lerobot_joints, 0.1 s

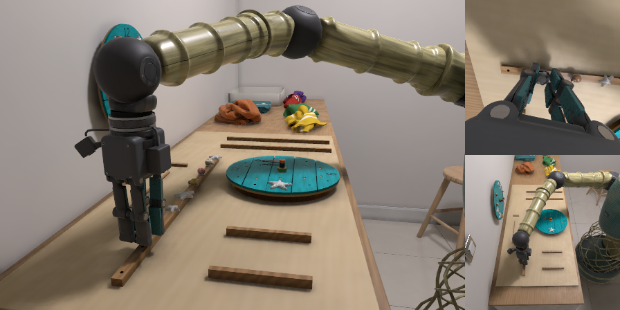R joints 106 -2 68 57 -64 -81 -102, 881 196 58, 0 0 -100, -42 -91 1, 22. Torso joints 472. Base. Camera 775 709 317, -6 -96 -28, -100 6 -1
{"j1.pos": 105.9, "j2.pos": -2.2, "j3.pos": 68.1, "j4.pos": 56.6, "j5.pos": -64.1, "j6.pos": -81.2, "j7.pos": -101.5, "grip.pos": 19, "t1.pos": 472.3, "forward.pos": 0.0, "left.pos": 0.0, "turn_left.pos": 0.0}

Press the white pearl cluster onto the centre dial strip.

{"j1.pos": 108.8, "j2.pos": 1.1, "j3.pos": 69.0, "j4.pos": 61.9, "j5.pos": -63.5, "j6.pos": -82.1, "j7.pos": -98.8, "grip.pos": 12, "t1.pos": 472.8, "forward.pos": 0.0, "left.pos": 0.0, "turn_left.pos": 0.0}
